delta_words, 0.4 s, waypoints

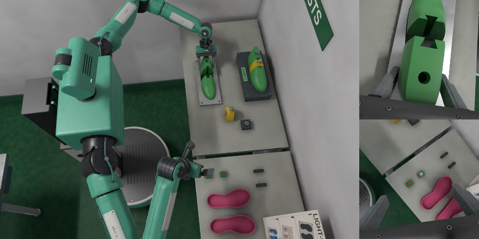R 21 1106 269, 46 85 25, 84 -34 -41, 110. L 87 1357 912, 3 86 -50, -100 -1 -8, 67. Base. Camera 2203, -5 92 39, 100 5 0

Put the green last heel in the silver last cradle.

R right 0 tipaway 0 L down 13 away 1 tipaway 0 close 10 B500500500
